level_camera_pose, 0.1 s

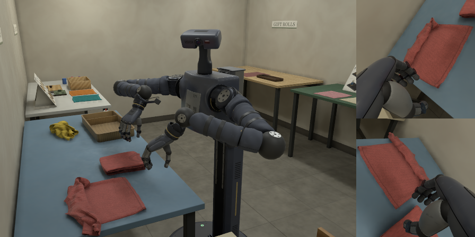R -219 521 1394, 0 100 0, -61 0 -79, 45, tips 15 17 124, 21 77 125, 4 77 126, -13 77 122, -28 79 109. L -83 522 1091, 0 100 0, 100 0 -8, 45, tips 15 -17 124, 21 -77 125, 4 -77 125, -12 -77 122, -28 -79 109. Base. Camera 724, 0 30 96, 100 1 0
R445630598500600500439500421045t500500500i500500500m500500500r500500500l500500500 L479630523500600500600500492045t500500500i500500500m500500500r500500500l500500500 B500500500

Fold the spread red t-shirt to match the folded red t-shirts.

R444634597500600500442500418045i500499500 L477634523500600500599500489045
